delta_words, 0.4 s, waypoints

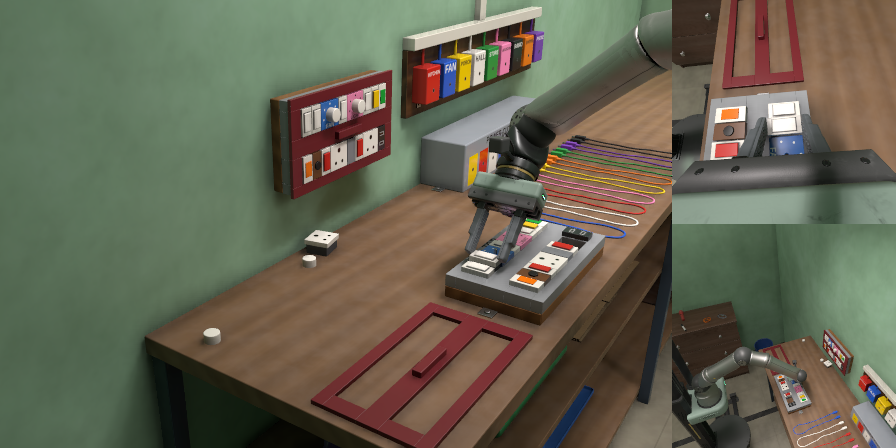R 235 479 1021, -39 75 -54, -80 1 59, 44. Base. Camera 546, 0 39 92, 100 1 0

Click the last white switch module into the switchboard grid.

R down 22 tipaway 0 close 10 B500500500
